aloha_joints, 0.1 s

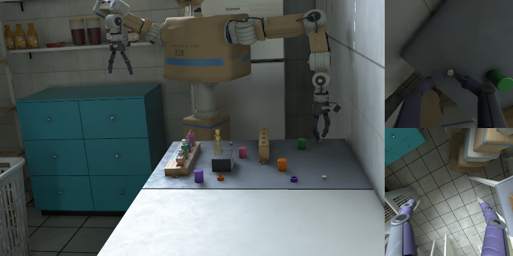R joints 132 42 -106 125 -82 32 82, 308 -268 307, 0 0 -100, 0 100 0, 126, tips 0 -74 146, 0 74 147. L joints 69 112 -114 96 -45 4 -118, 65 641 34, 0 0 -100, 98 -20 0, 24, tips 0 21 146, 0 -20 146. Torso joints 564. Base. Camera 1704 1317 581, -74 -61 -27, -62 78 -7
[1.202, 1.949, -1.992, 1.670, -0.788, 0.070, -2.058, 0.19, 0.000, 0.021, 0.146, 0.000, -0.020, 0.146, 2.309, 0.727, -1.848, 2.189, -1.439, 0.565, 1.427, 1.00, 0.000, -0.074, 0.146, 0.000, 0.074, 0.147, 0.564, 0.000, 0.000, 0.000]

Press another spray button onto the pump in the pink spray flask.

[1.206, 1.923, -2.029, 1.655, -0.753, 0.068, -2.047, 0.20, 0.000, 0.021, 0.146, 0.000, -0.020, 0.146, 2.309, 0.726, -1.848, 2.189, -1.439, 0.565, 1.427, 1.00, 0.000, -0.074, 0.146, 0.000, 0.074, 0.147, 0.564, 0.000, 0.000, 0.000]
